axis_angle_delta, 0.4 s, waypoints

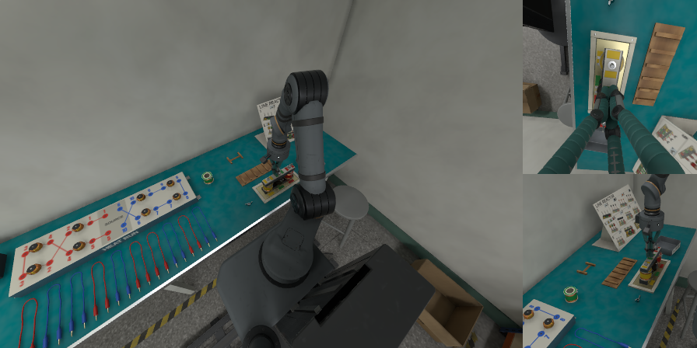R 414 -257 125, 1 0 -100, 64 77 1, 2. Camera 2 125 828, 50 -35 -79, -58 -82 0

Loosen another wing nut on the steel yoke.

position: -2.5 -2.9 -0.1; rotation: 0.08 -0.11 -0.99 0.8; gripper: 0.0
